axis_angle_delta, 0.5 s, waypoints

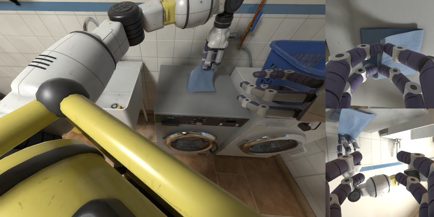R 618 -70 1108, 29 91 -30, -95 31 0, 79, tips 29 -53 235, 29 52 235, -29 52 235, -29 -52 235. L 910 167 988, 10 0 -99, -90 -43 -9, 0, tips 29 20 233, 29 -5 233, -29 -17 234, -29 8 234. Camera 135 42 1394, 52 34 -78, 55 -84 0

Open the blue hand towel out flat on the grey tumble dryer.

right position: 0.0 0.0 0.0; rotation: -0.83 -0.05 -0.55 0.1; gripper: 7.9; thumb: 0.0 0.0 0.0; index: 0.0 0.0 0.0; middle: 0.0 0.0 0.0; ring: 0.0 0.0 0.0
left position: -4.5 0.2 11.2; rotation: 0.06 -0.29 -0.95 7.8; thumb: 0.0 -2.1 -1.0; index: 0.0 3.1 -1.8; middle: 0.0 3.5 -1.7; ring: 0.0 -3.5 -2.0
